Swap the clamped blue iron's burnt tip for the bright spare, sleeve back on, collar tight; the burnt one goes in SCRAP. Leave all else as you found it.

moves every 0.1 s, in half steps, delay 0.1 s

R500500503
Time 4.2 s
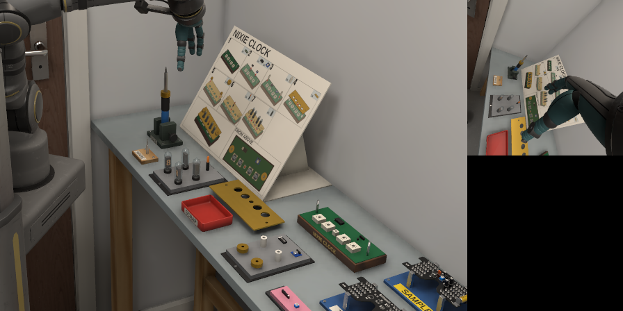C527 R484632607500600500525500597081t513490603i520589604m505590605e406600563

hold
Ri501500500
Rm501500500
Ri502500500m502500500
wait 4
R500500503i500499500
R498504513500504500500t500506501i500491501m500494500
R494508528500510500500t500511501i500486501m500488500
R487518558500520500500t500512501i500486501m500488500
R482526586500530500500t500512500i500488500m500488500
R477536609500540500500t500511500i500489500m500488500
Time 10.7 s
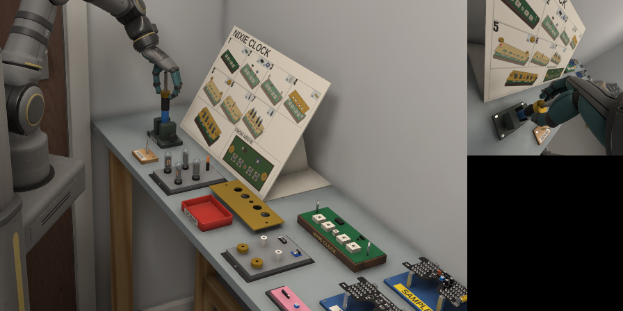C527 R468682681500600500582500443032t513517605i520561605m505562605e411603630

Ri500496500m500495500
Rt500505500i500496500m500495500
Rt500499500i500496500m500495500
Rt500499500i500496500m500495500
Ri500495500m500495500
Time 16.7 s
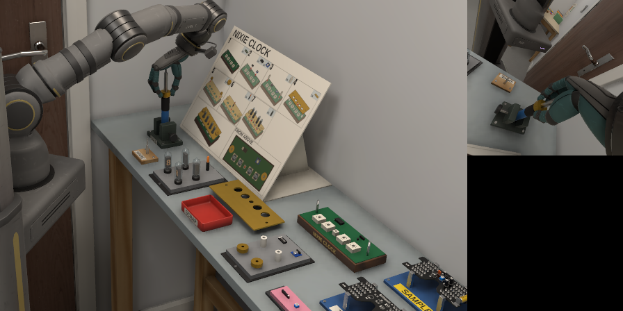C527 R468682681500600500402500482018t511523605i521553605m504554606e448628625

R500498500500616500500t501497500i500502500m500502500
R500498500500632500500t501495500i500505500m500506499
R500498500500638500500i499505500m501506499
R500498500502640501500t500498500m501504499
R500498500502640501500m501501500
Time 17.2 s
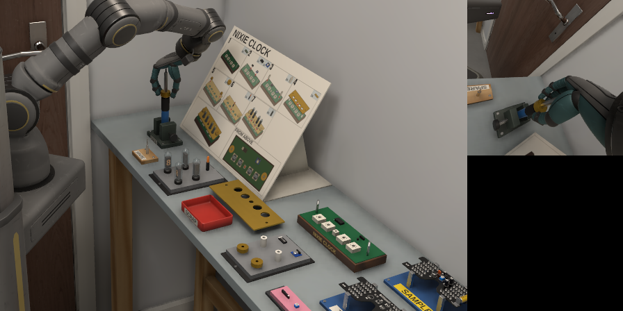C527 R468682681500600500417501555028t512519605i521559605m504559605e445614610

R501498498502640501500
R501500498500638500500t501500500
R501500498500632500500
R501502498498626499500
R501500498500612500500
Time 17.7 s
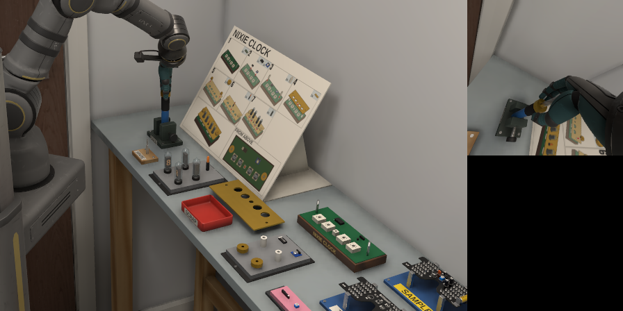C527 R468682681500600499501501600030t513518605i520560605m505561605e425598603

R502498501501594498500
R500496503503580500500
R499498504501574498500
R500498503500576500500
R500498503500580500500e466502532
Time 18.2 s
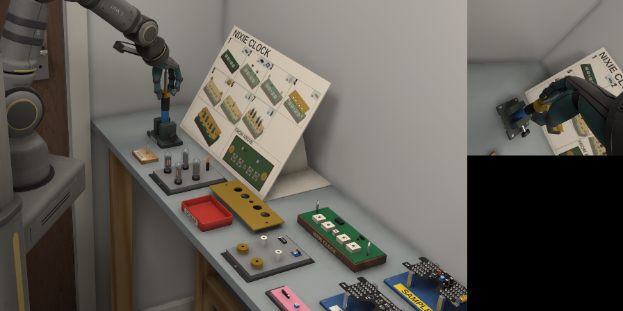C527 R468682680499600499565501576030t513518605i520560605m505561605e411594607

R503496502501586498500
R503496502500600497500
R503496502500616497500
R503498502500630497500
R502500501500634497500
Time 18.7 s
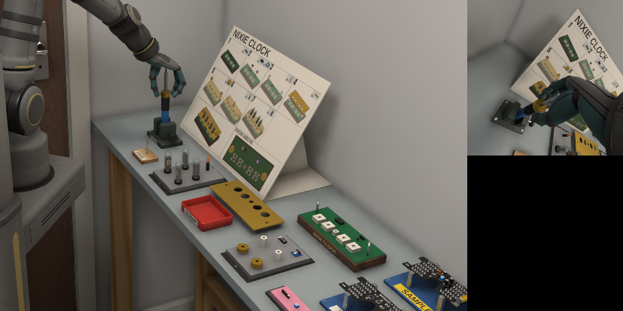C527 R468682680499600500598501521030t513518605i520560605m505561605e406595615

R499500502500618497500
R497502500498592499500
R497502500500556500500
R498502499500528500500
R500500500
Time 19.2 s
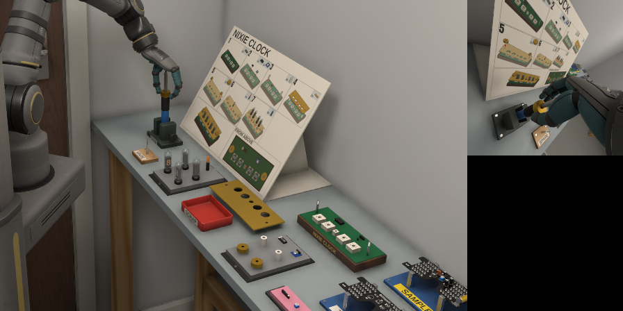C527 R468682681500600500585500447030t513518605i520560605m505561605e407603631

hold
hold
hold
Rt500505500i500495500m500495500
hold
Rt500505500i500495500m500495500
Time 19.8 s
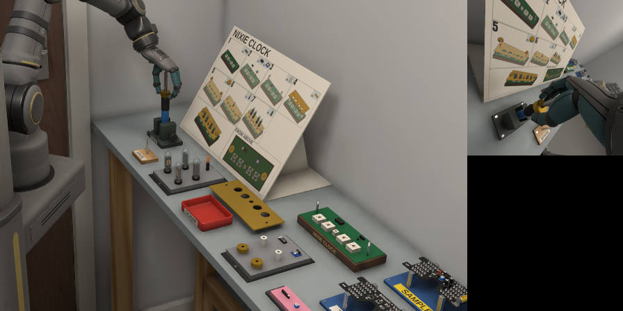C527 R468682681500600500582500443028t513519605i520560605m505560605e407604632

Rt500505500i500494500m500495500
Rt500499500i500494500m500495500
Rt500499500i500499500m500495500
Rt500504499i500498499m500499499
Rt500511497i499496498m500498498
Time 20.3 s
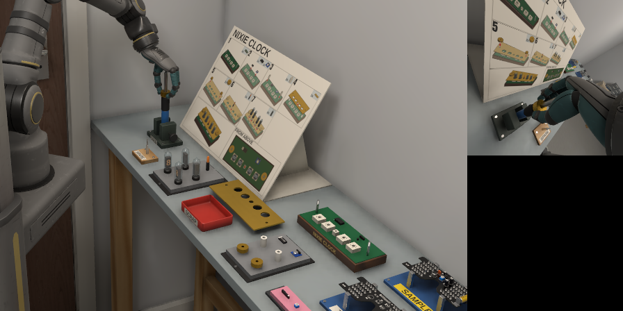C527 R468682681500600500582500443019t513521605i520554606m506553606e407604632

Rt501513497i499495498m500497498
hold
R503498500500492500500i499494499
R503498500500476500500
R503498500500448500500m499496498
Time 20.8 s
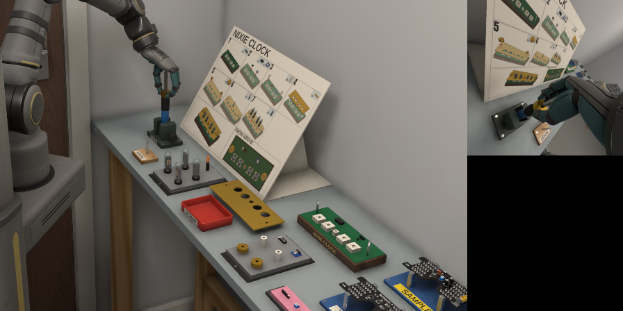C527 R468682681500600500583500445017t513524604i520554605m506553605e407604632

R503498500499412502500t501512497i499494498
R503498500499382502500m500496498
R501498498500366500500t501513496i499494498
R501498498500368500500t501515496i499494498m500495499
R500498497502386501500
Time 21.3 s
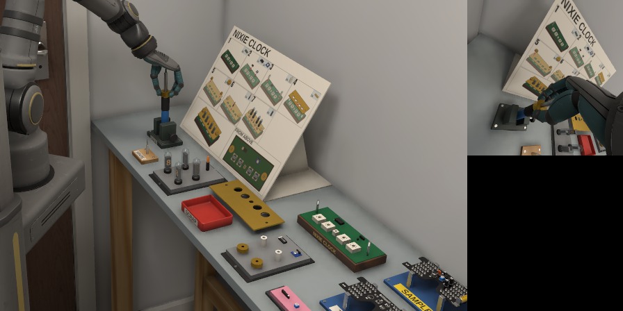C527 R468682681500600500599501512016t514524605i520553605m505553604e406597619

R501498498502406501500t500514496i499493498
R501498498502420501500t499513496m500495498
R503498500501426498500
R503500500501428498500
R503500500501430498500
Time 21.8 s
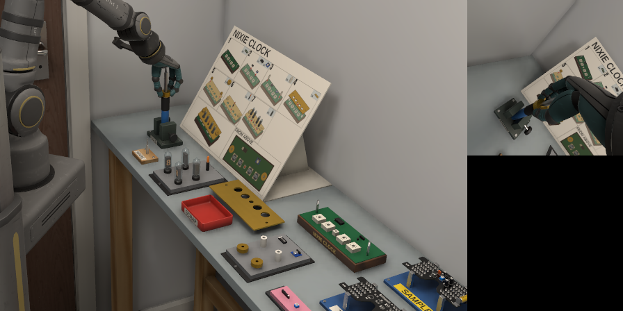C527 R468682681499600499571501570016t514525604i520554606m505553605e408594609

R503498500500430500500
R503498500500418503500
R502498501500394503500e574520487
R502498501503374502500t498512496i498490497m500494497
R502498501503362502500
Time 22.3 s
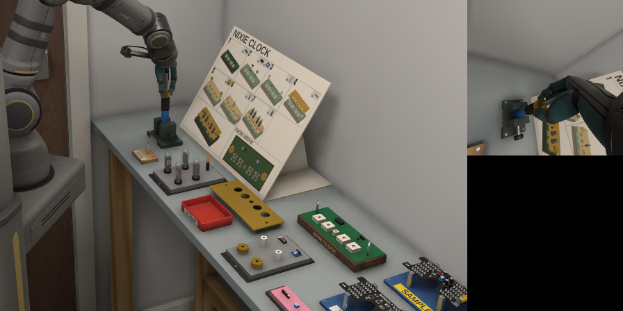C527 R468682681500600498518502598016t514526604i521554606m505553605e417595606

R502498501503358502500
R500498500502358504500
R501498498500358503500
R501498498500358503500
R501498498500358500500
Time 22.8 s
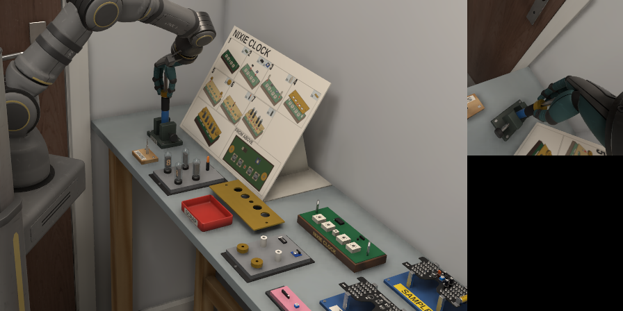C527 R468682681500600500426500567016t513525604i520553605m505553605e437607610

R501498498500360500500
R501498498499374502500
R501498498499400502500
R501498498499434502500
R501498498500464500500
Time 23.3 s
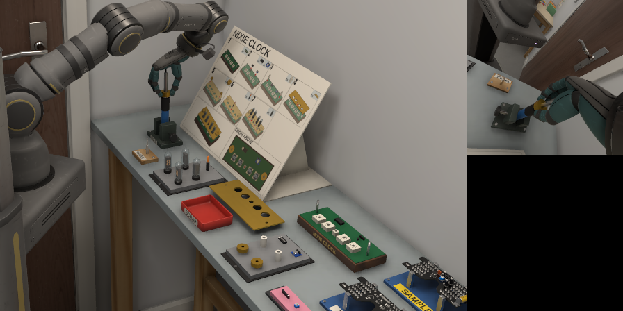C527 R468682681500600500401500483016t512525604i520553605m505554605e446625626

hold
hold
hold
R500498500500508500500t502509497i499494498m500495498
R500498500500520500500t501503499i500498499m500498499
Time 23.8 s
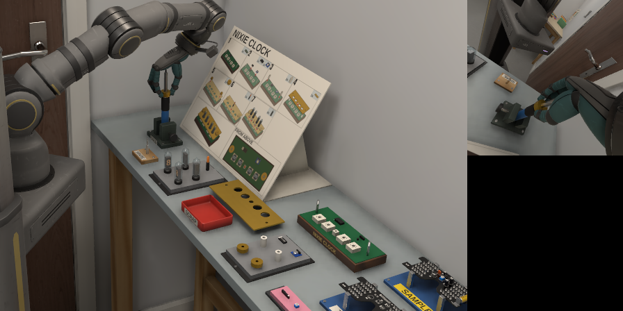C527 R468682681500600500404500473016t511525604i520553605m505554605e446628629

R500498500500540500500t500499500i500501500m500501500
R500498500500562500500t500499500i500501500m500502500
R500498500500590500500t500498500i499502500m500502500
R500500500500614500500t500498500i500502500m500502500
R500498500500630500500t501495500i500506500m500505500
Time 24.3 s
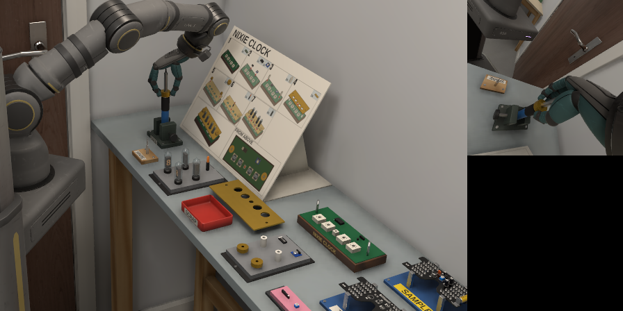C527 R468682681500600500401500512021t511523604i520555605m505556605e446622623

R501498498500636500500i500505500m500503500
R501498498500636500500t501497500i500503500m501503500
R501500498500636500500t501499500
R500500500500636500500
R501500498500636500500
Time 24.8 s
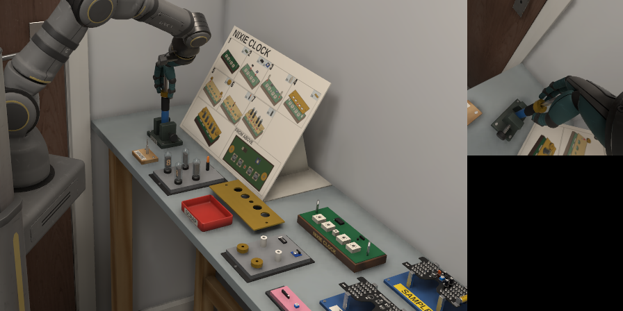C527 R468681681500600499454501589029t512519604i520560605m505560605e435605608

R501500498501632498500
R501502498501628498500
R500500500501612498500
R500498503501596498500
R500496503501582498500
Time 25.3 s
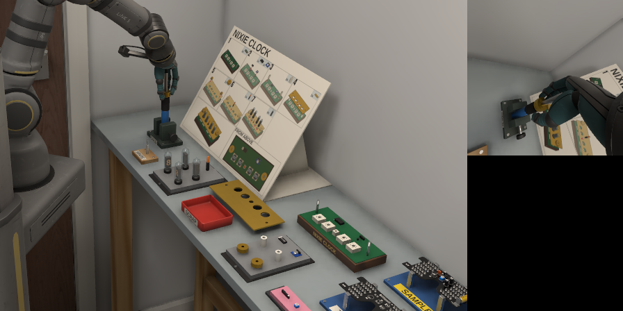C527 R468682680500600499542501591029t512518604i520560605m505560605e416595606

R500498503500578500500e454496526
R500498503502576501500
R500498503500578500500
R503498502501580498500
R503498502500594497500
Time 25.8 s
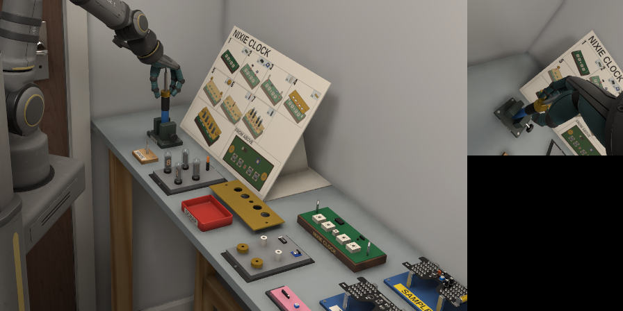C527 R467682680498600499584502555029t512518604i520560605m505560605e407594610

R503498502500612497500
R503498502500626497500
R503498502500634497500
R500500503500618497500
R498500503498594499500
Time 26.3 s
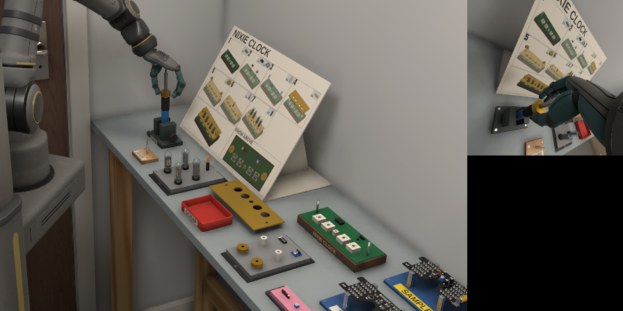C527 R468681680500600500597500475029t512518604i520560605m505560605e404598623

R497500500500560500500
hold
R501500498500512500500
R501500498
hold
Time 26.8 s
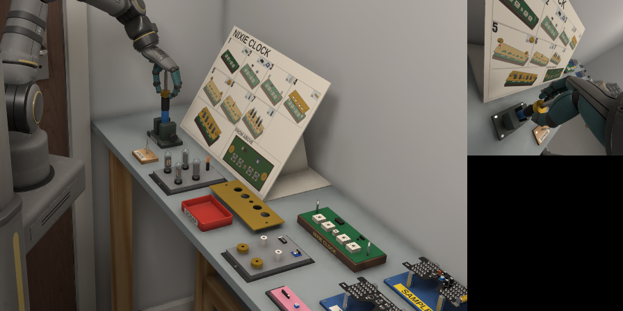C527 R468681681500600500582500443029t512518604i520560605m505560605e404604633

hold
Rt500504500i500495500m500497500
Rt500505500i500494500m500495500
Ri500494500
Rt500504500i500494500m500495500
Rt500499500i500494500m500495500
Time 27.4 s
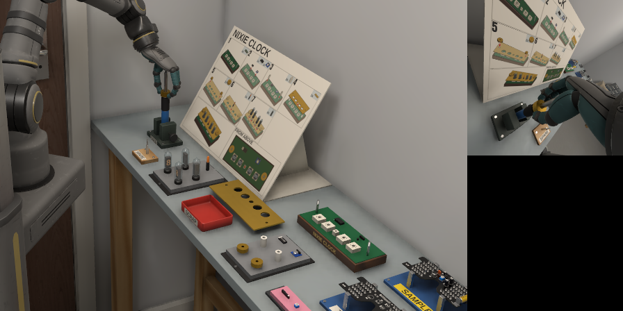C527 R468681681500600500582500443021t512522604i520554606m505556605e404604633

Ri500499500m500495500
Rm500495500
Rt500501500i499498499m500499500
Rt501507499i499494499m500498499
Rt501510498i499492498m500497498
R499500502500494500500
R499500502500476500500t501509498m500496498
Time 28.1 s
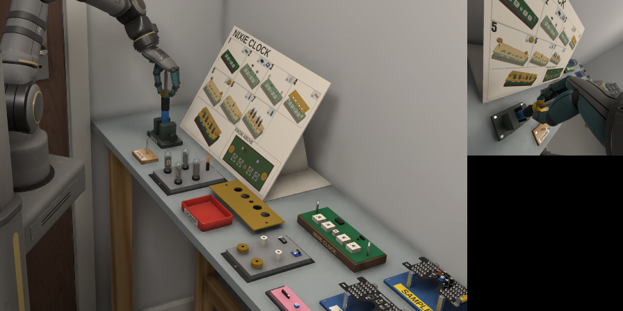C527 R468681680500600500582500443017t512522604i521552606m506551605e404604633

R500500500500450500500t501509498
R500500500502414501500t501510497i498492497
R500500500499386502500t501512497m499495498
R500500500499368502500t501513497i498491497
R497500500500366500500
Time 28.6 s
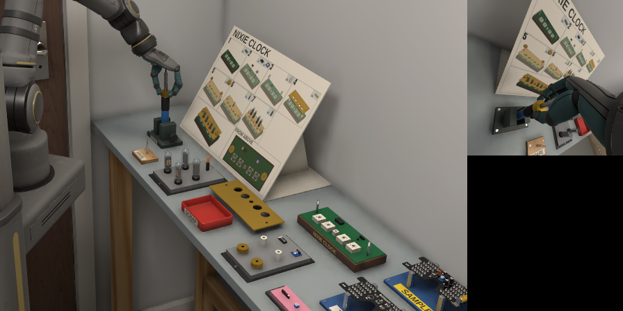C527 R468682681500600500600500490016t513523604i521552606m505551605e403599624

R498500499502382501500
R498500499502402501500i498490497
R498500499500416500500
R501500498500422500500e532496466
R501500498501426498500
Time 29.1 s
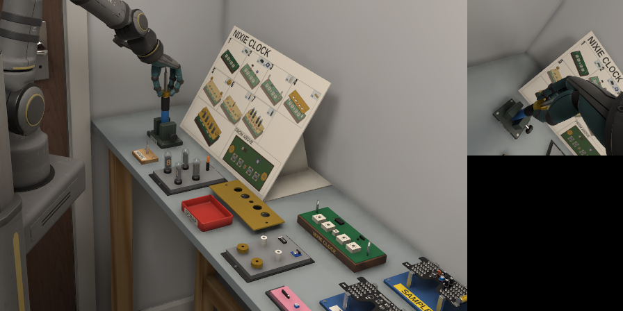C527 R468682681499600499578501563015t513525604i521552606m505552605e406594611

R501500498500428500500
R501500498500430500500
R501500498500416503500t499510497i497489496m500494498
R501500498500392503500
R500500500502372504500
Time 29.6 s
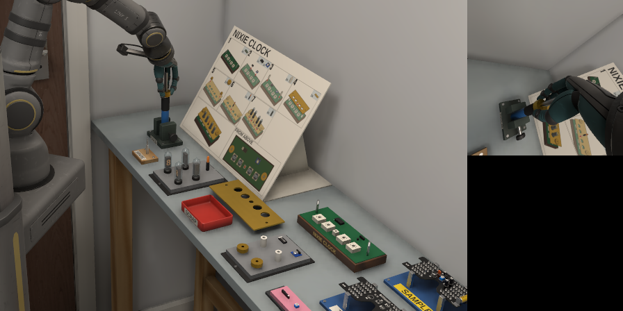C527 R468682681501600498533501594015t513525604i521553606m504552605e414595606

R500498500503362502500
R501498498503358502500
R501500498502358504500
R502500497500358503500
R502500497500360503500
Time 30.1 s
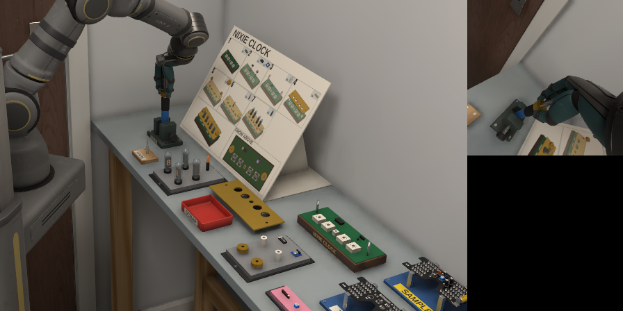C527 R467681681500600500439500579016t513524604i520552606m504552605e433604609

R502500497500360500500
R502500497500360500500
R504500498500376500500
R503500500497402500500
R503500500497436500500
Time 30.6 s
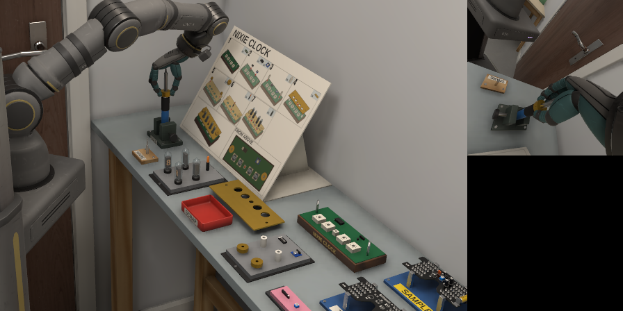C527 R468681681500600501400500494016t512524604i520552606m504552605e445622623

hold
R503500500500488500500
hold
hold
Rt499510497
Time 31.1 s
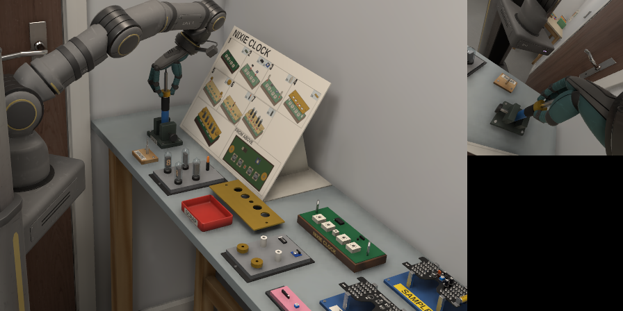C527 R468681681499600500404499473016t512524604i520552606m504552605e445628629

R503500500500510500500t500505499i499495499m501497499
R503500500500520500500t501500500i500501500m500501500
R503500500500540500500t501499500
R503500500498562499500t501498500i500501500m500501500
R500500500498592499500t500497500i500501500m500502500
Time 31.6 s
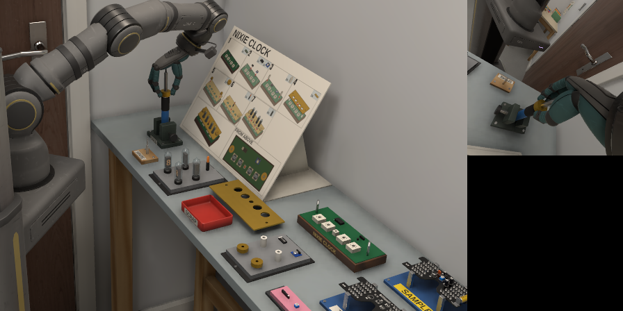C527 R468681681499600500402499481018t511523604i520554606m504554606e445626628

R500500500500616500500t500496500i500503500m500502500
R500498500500632500500t500496500i499507499m500506499
R500498500500638500500t501498500i499506499
R500498500500640500500i500503499m501504499
R500498500500640500500m501501500
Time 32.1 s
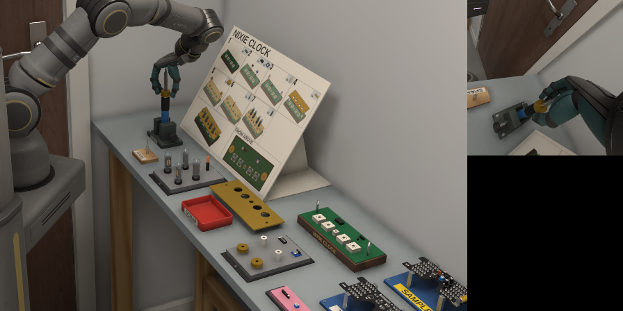C527 R468681681500600499422500563029t512519604i520560605m504560605e441612614

R501498498500640500500
R501500498500638500500
R501500498501632498500
R501500498501626498500
R500500500501612498500
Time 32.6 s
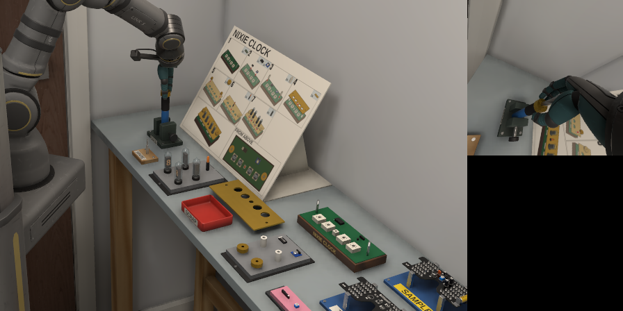C527 R468682680500600499510501599029t512519604i520560605m505561605e422597606

R502498501501596498500
R500498503501584498500
R500498503500578500500e455496524
R499498504502578501500
R500498503500578500500
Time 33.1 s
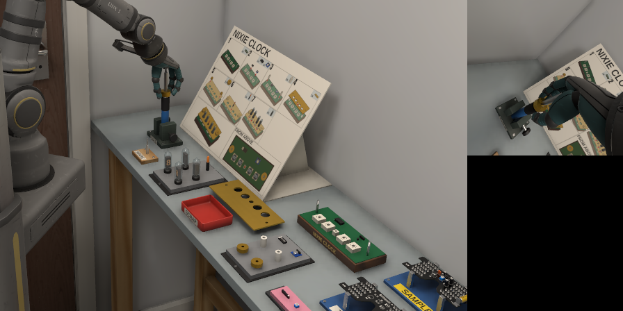C527 R468682680499600499570501572029t512519604i520560605m505561605e409594608

R503498502501580498500
R504496501500592497500
R503496502500610497500
R503498502500626497500
R502500504500634497500
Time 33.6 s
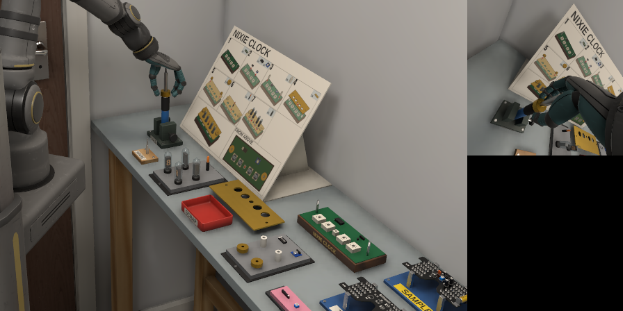C527 R468681680499600500599501514029t512519604i520560605m505561605e404595616

R500500503500620497500
R499500502498596499500
R497500500500560500500
hold
R500500500500510500500
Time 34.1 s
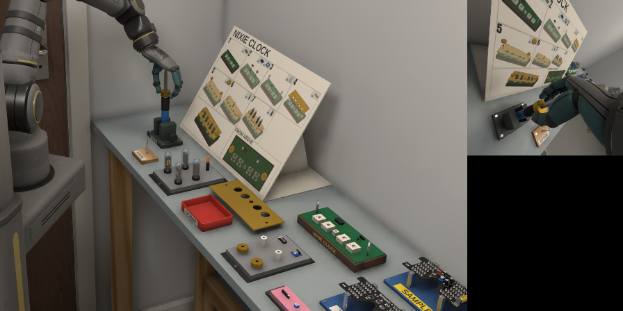C527 R468681681500600500584500445029t512519604i520560605m505561605e404604632

hold
hold
Rm500499500
R501500498t500504500i500496500m500495500
hold
Rm500495500
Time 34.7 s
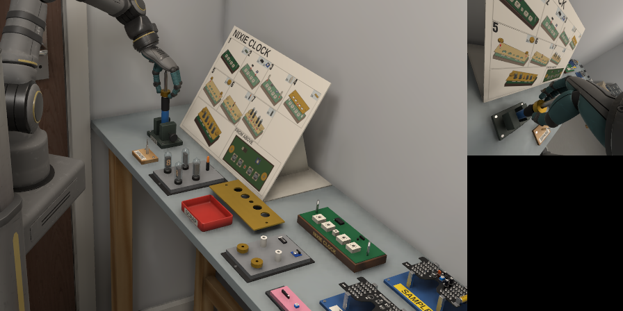C527 R468681681500600500582500443026t513520604i520558605m505558605e404604633

Rt500503500i500496500m500495500
Rt500498500i500496500m500495500
Rt500498500m500495500
Ri500496500m500497500
Rt500502500i499500500m500499500
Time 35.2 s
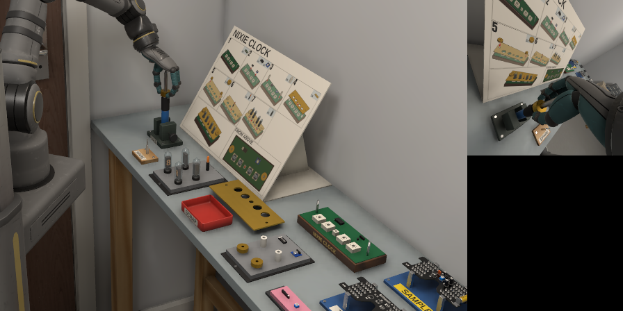C527 R468681680500600500583500443020t512520604i520553605m505552606e404604633

Rt501507499i499499500m500498499
hold
R500500500500486500500t501507499i500498499m500497498
R502500501500468500500t500507499i500496499m500496498
R502498501500432500500t500508498
R502498501500400500500
R500498500500374500500t500510497i499495498m500494498
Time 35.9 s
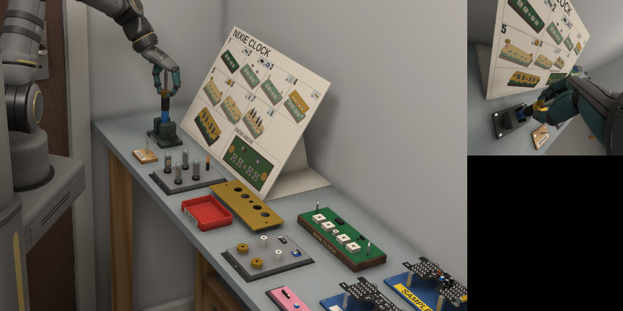C527 R468681681500600500590500457017t513523604i520553605m506551605e403602630

R500500500500364500500
R498500499502374501500t501512497i499494498m499494498
R498500499502392501500t501513497i499493498m499493497
R500500500500410500500
R500500500500420500500t500511497i499491498
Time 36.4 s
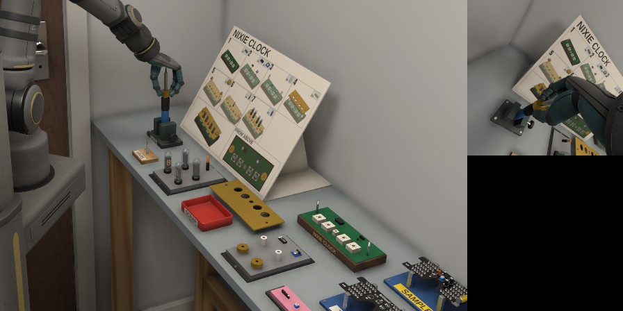C527 R468681680499600500590501543016t513524604i520554605m505551605e405594613

R500500500500424500500e538498468
R500500500500426500500
R501500498502426501500
R500500500500416503500
R500500500502396504500
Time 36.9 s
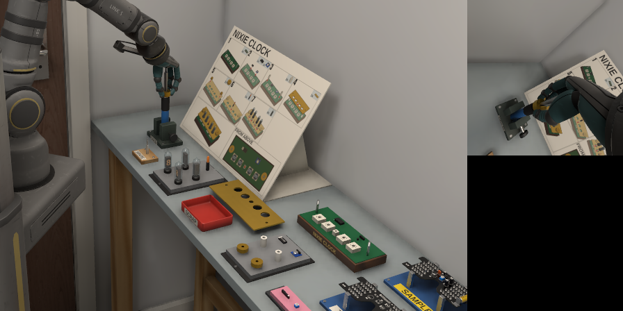C527 R468681680501600499554501584015t513525604i521554606m505551605e412594607

R499498502502376504500
R497498500502364504500e606544498
R498498499502360504500
R498498499502358504500
R500498497502358504500
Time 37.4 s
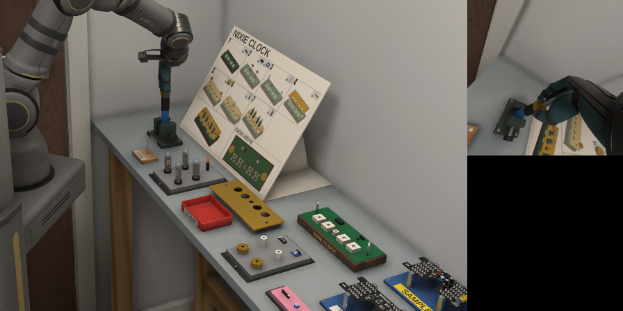C527 R468681681501600499472501596016t513525604i521554606m505551605e429600606

R500500497500358503500
R501500496500360503500
R501500496499360502500
R502500497499370502500
R502500497497394500500
